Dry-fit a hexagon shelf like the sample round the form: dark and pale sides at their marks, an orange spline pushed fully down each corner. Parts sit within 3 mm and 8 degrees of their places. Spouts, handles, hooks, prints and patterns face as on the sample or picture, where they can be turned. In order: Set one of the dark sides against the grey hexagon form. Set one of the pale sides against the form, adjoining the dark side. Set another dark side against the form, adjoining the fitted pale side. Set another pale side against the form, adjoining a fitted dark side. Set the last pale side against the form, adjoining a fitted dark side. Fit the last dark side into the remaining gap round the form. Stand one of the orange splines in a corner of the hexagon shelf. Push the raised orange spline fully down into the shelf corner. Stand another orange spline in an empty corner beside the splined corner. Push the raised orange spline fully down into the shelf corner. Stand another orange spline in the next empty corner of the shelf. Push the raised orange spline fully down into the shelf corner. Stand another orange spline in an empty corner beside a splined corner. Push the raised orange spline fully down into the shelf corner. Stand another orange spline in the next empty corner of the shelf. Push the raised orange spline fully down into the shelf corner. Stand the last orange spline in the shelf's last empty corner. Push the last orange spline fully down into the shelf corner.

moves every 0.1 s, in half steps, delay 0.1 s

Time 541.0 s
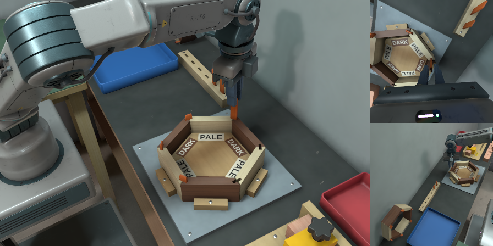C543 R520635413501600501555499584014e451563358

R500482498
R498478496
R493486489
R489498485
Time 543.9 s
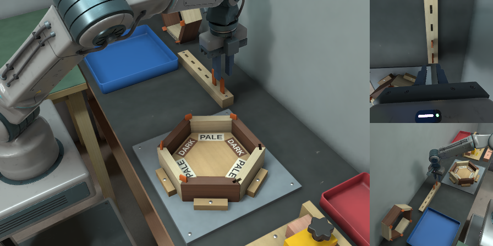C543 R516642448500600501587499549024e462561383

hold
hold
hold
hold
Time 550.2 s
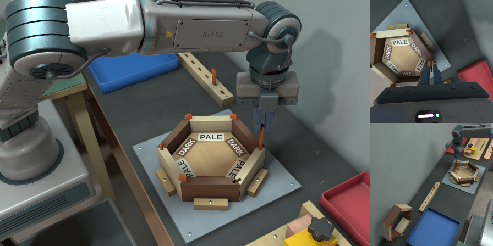C543 R532635389501600501600500495009e450561360

R500492500
R500488500
R498484500
R494480501
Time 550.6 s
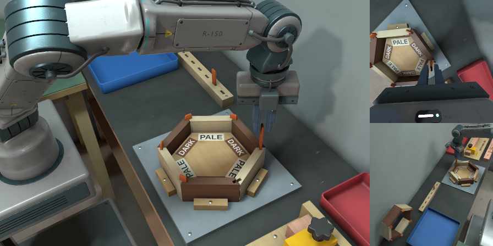C543 R532634389501600501600499495014e450560360

R488484501
R482496500
R486514499
R494528499
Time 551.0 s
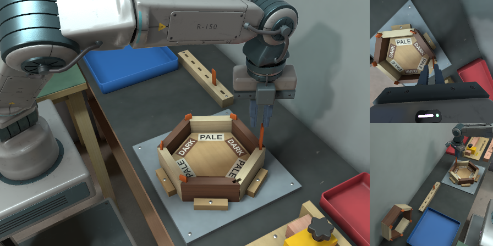C543 R530631389501600501600499495014e448558360

R500540502
R500546502
R500548500
R500546500
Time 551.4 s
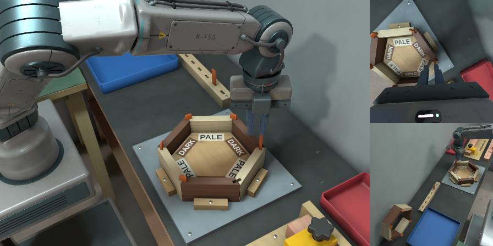C543 R529637389501600501600499495014e448560359

R500538500
R500526502
hold
hold
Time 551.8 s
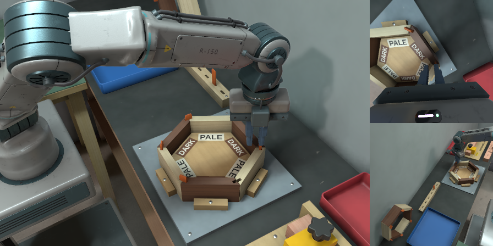C543 R529645389501600501600499495014e450562358

R500498500500500502510
R500490502
R499486512500498500500
R494488526500494500500
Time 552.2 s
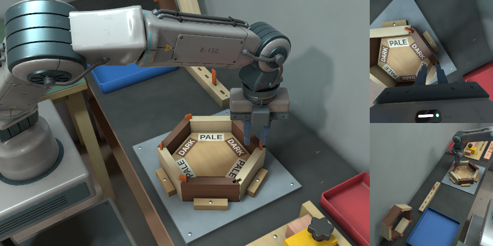C543 R529644389500600500600500495024e450562358

R485494553500488500500
R481498581500484500500
R475500604500480500500
R472500616500476500500
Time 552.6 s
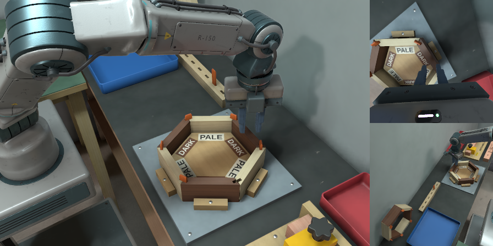C543 R527642399500600500600500502024e451560362

R470500620502476500500
R470500620502476500500
R472500618500476500500
R472500620500474500500
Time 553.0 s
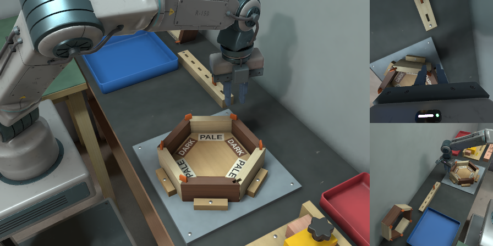C543 R520642424500600501598500519024e454558371

R470500620500474500500
R470500614500476500500
R475500602500480500500
R481502585502484500500
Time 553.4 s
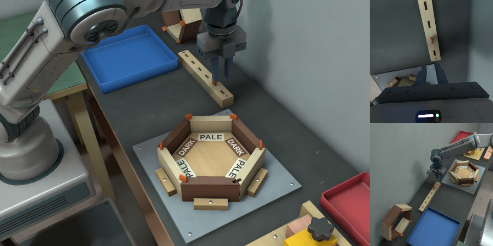C543 R514642449500600500593500537024e460559383

R487506553502490500500
R494510526500494500500
R497506508
R500502502
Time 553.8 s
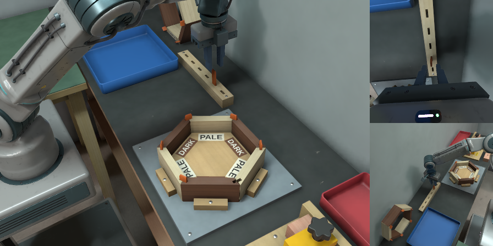C543 R511644461500600501589500545024e464561390

R500500500
hold
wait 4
R500502502
R500508502
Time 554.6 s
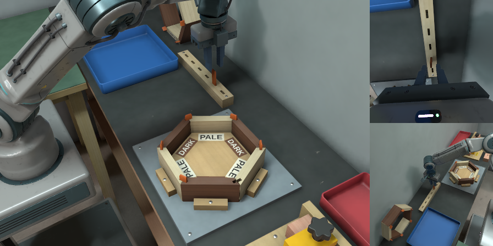C543 R511644461500600501589500545024e464562391

R500518502
R498524500
R498520500502498500500
R500514500
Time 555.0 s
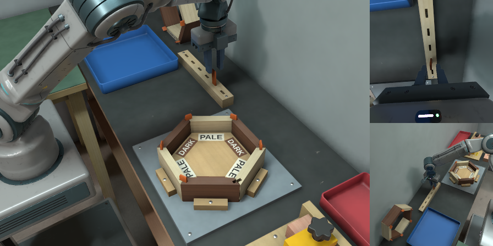C543 R511647462500600501589500545024e465563391

R500506500500500500500
hold
hold
R500500500500500500476
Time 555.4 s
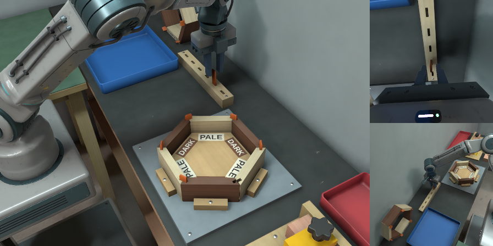C543 R511649462500600501589500545024e466563391

hold
hold
hold
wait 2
R500492500
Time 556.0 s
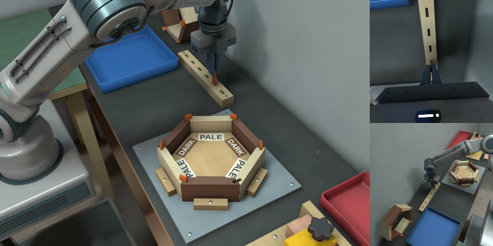C543 R511649462500600501589500545004e466563391

R500478500
R500450500
R500426498
R500414498
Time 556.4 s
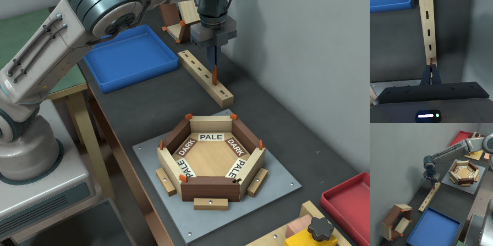C543 R511642462500600501589499546004e464562391

R500420496500502500500
R504444480500510500500
R504470456500522500500
R505490422500536500500e468480457
